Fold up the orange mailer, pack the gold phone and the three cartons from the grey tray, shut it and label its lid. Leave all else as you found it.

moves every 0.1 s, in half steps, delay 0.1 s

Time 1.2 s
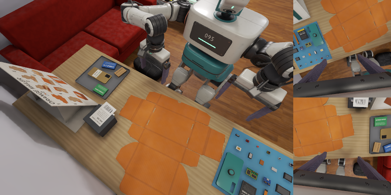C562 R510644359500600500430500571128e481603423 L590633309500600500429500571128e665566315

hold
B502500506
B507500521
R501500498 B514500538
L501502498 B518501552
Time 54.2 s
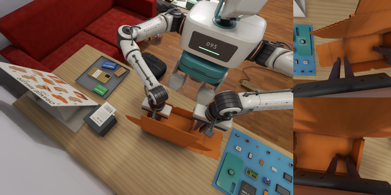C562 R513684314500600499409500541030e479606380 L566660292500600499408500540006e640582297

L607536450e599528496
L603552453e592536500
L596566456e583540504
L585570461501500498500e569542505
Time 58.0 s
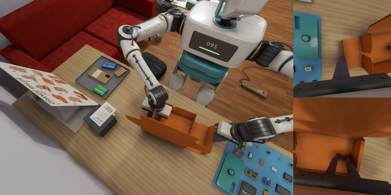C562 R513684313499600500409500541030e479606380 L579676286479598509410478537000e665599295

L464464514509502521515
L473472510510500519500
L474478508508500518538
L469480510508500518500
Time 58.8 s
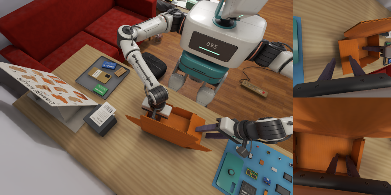C562 R513684313500600499409500541030e479606380 L564665292455588519419452534055e666601295

L457498515502500501497e464490491
L458502513499500497500
L464508511496500491489
L480520507487500470500
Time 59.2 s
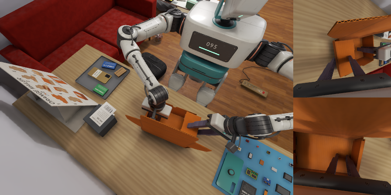C562 R513684313500600499409500541030e479606380 L555665296456588519419452534045e657598293

L495534501479500451495
L502540497479500449500
L505542496482500455493
L506542494487500467500e420484512
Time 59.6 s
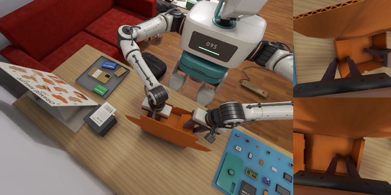C562 R513684313500600499409500541030e479606380 L554671296486599506409485539033e634590294

L505542496491500479489
L508534493495500488500
L506532494499500497490
L511530493501500498490
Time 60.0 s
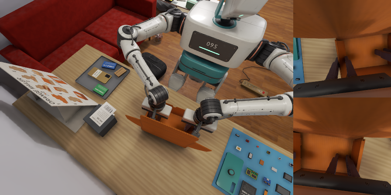C562 R513684313500600499409500541030e479606380 L555677296501600499408501539019e628589295

L510528494503500499491
L507520495501500498492
L504516498500500500495
hold
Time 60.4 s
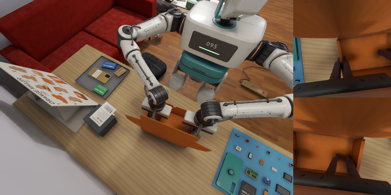C562 R513684313500600499409500541030e479606380 L556678295500600500408500539009e628590295

hold
hold
hold
hold
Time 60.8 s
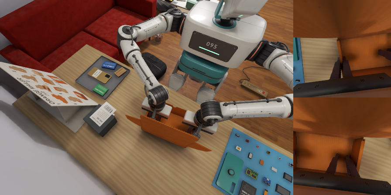C562 R513684313500600499409500541030e479606380 L556678295500600500408500539008e628590295

L510514494500500500517
L517508491499504497538
L520498486493528489500
L515484481484556479540
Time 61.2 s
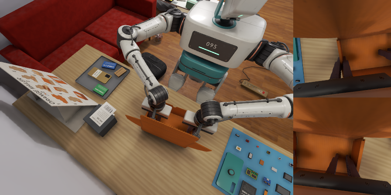C562 R513684313500600499409500541030e479606380 L558679294502600499410503543028e628590295

L504472484478568474526e456470521
L500470484476568473521e456466525
L495470481474568476500e465468526
L487472483470568480500
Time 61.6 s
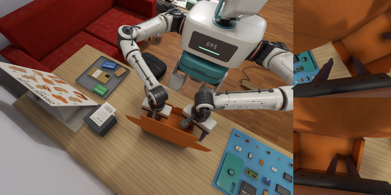C562 R513684313500600499409500541030e480606380 L559673291514596478444527578079e619584300

L484476488467568486500
L483482493467570488496
L486492497470572492506e510474510
L488504498476568493500e521482503
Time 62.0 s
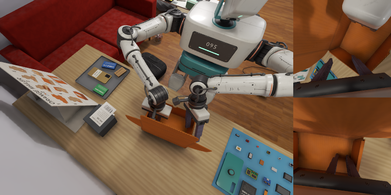C562 R513684313500600499409500541030e480606380 L554668290502586450492550586077e618578304

L498516496486544492500e512496500
L506524494494518490500
L509528492496506486500
L511528493495500485500
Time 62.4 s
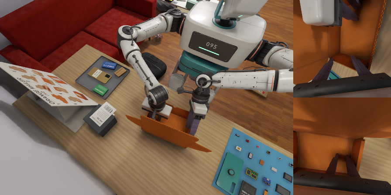C562 R513684313500600499409500541030e480606380 L552669291490581443517558579075e618577304

L511532493498498487500
L513538494500500488500
L514542492502500488500
L514546492504500489500
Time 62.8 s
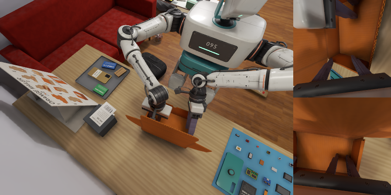C562 R513684313500600499409500541030e480606380 L552670291494579438520561576076e613578305

L513548494
L510550494
L507550495
L504550498515502495500
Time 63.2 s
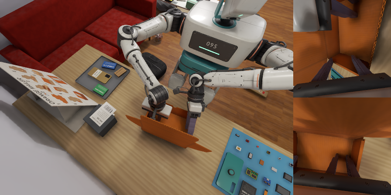C562 R513684313500600499409500541030e480606380 L552671291495576435520564574078e611579306

hold
hold
L508520498521500500500
L506492497526496508492
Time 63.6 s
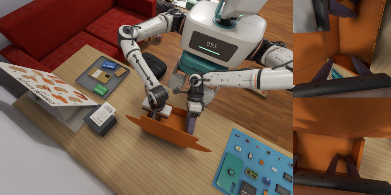C562 R513684313500600499409500541030e480606380 L552671291494575434519565573078e612578306

L498482503526492508500e544490488
L485476510519488506490e517490498
L489462512517480503500e506486506
L504446509515470502485e508480509
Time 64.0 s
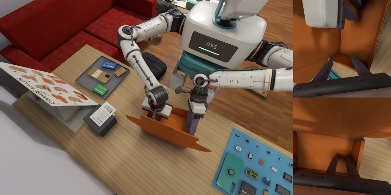C562 R513684313500600499409500541030e480606380 L551666292494583445510555583067e618576305

R506522497 L514438508513466501500e509478512
R511516488502496501500 L517440507513468501500e509480512
R501514470 L519460504514476503500
R484514456 L522478501512484507500
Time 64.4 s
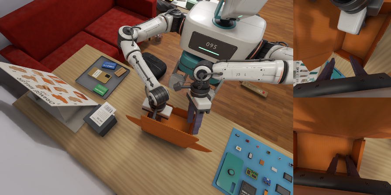C562 R514684312500600500408500540029e482606378 L553652294504589454489546588060e621572307

R470516451500498500500 L525488500511486509500
R468516452 L525488500512488511503
R466516451 L523488499512488511500
R468518452 L523488499513488510504
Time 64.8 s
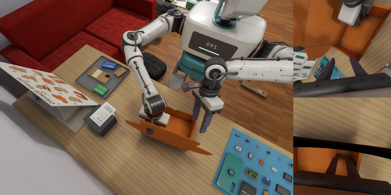C562 R508684302500600501408500539029e487609372 L559649295502593462477537590060e632572304

R478518469 L523488499513488510500
R489516487 L525486500513488510505
R494508494e501492503 L523486499513488510500
R495492497e500484504 L523486499513488510500
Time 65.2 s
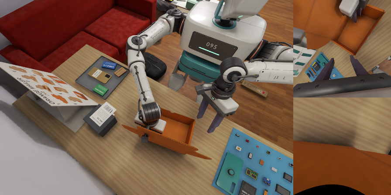C562 R505684297500600500408500539029e490609370 L565645295497596471466526590065e642573303

R497442498 L523486499511488509500
R496390502499498502513 L524484502510490510500
R481374517499488502500 L526484503512490511500
R461390533500474500540 L525486500513490510503
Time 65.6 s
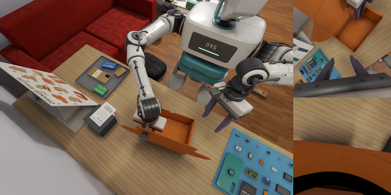C562 R504668297499600500407499538030e489600372 L570641295491597480457515589065e652576302

R432426555501456498500e452464556 L523486499513492510500e544508504
R409462575501444498540e435482573 L523484497510494510504
R402486587502442501521e430498587 L522484494510498510500
R405500591502446501504e436506592 L520486489509504512500
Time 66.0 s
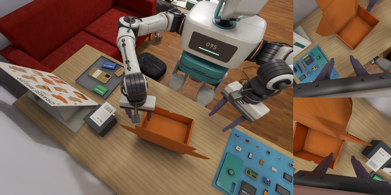C562 R488654311500600499400500504085e476596388 L575638295484598488451503587069e662578303

R411512596502452501500e442514594 L519488483507510511500
R417522602502458501500e448522599 L515490481504516509500
R418526603503462499500e458524602 L509494480500520509500
R421528602503462499500e468524601 L506496478498524508500
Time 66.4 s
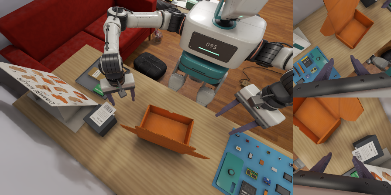C562 R468656333499600499405499468086e465600410 L579635291475597494460495591069e670584303

R421528602502462501500e476526599 L501498478497526505500
R419528601502464501500e485526599 L498500478495526504500
R418526603500464500500 L497500480494526506500
R421524602500462500500 L499500481494524506500
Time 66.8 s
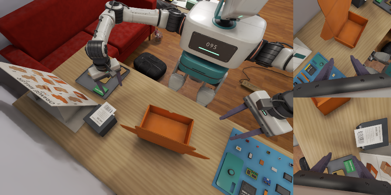C562 R451663355500600499418499443086e461606433 L579635286470595497479496598069e672588302

R421526602502462501500 L500500479494524506500
R419528601502462501500 L498502478495526504500
R419528601502462501500 L497502480495526504500
R425524595502466501500 L498500483494522506500
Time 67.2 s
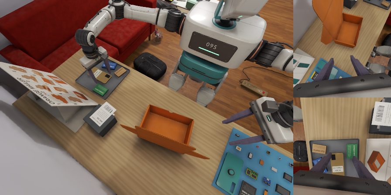C562 R433668378500600499438499422086e462612449 L579635282465594501499499600069e672590301

R455514559502478501500 L500500488496514502500
R485506519
hold
R501500498
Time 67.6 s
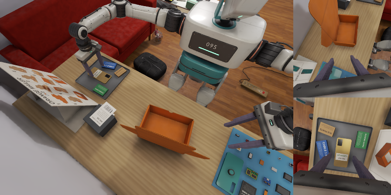C562 R425671389500600500449500414086e463613453 L579635280464593502508501600069e672591301

hold
hold
R500498500 L502500501
R502498501
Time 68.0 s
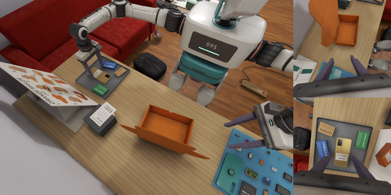C562 R425671389500600500449500414086e463613453 L579635280464593502508501600069e673591301

R502498501 L502498501
hold
hold
hold
R499528497
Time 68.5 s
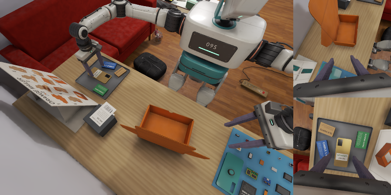C562 R425671389500600500449500414086e463613453 L579634280464593502508501600069e673591301

R499554495
R499558497500498500500
R500546500
R500526500
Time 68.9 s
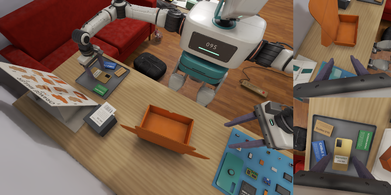C562 R425681388500600500449500414086e463615453 L579634280464593502508501600069e673591301

hold
hold
R500500500500500500478
hold
hold
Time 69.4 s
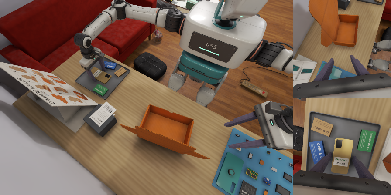C562 R425683388500600500449500414086e463615453 L579634280464593502508501600069e673591301

hold
hold
hold
R508444491e500482496
R518394476500500500490e499468486
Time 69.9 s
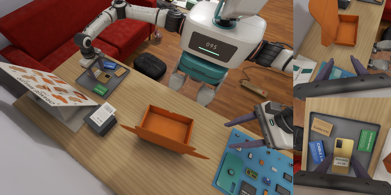C562 R425682388500600501449500414071e463614453 L579634280464593502508501600069e673591301

R544402442500498500500e493470464
R567440411500494500500
R579462393
R583470391501494498500
